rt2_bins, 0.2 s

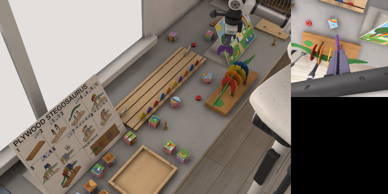R 639 -183 237, 1 0 -100, 68 -73 1, 3. Base. Camera -103 800 1232, 53 -38 -75, -59 -81 -1

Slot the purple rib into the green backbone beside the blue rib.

0 101 104 131 129 129 82 255 128 128 128
